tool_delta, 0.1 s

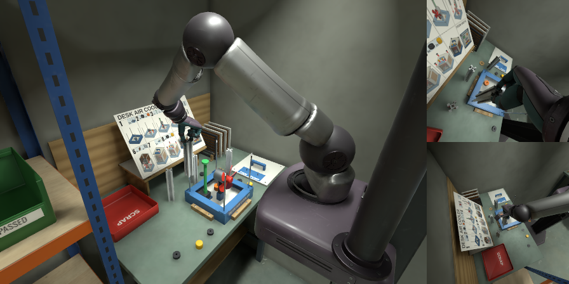R -99 426 828, -5 100 0, 69 3 72, 3, tips 16 32 124, 16 56 126, 6 45 63, -10 43 56, -22 42 51. Base. Camera 735, 0 46 89, 100 -1 0

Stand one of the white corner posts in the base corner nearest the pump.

R497503542500500500497t501514496i502486495m500499500r500499500l501499500
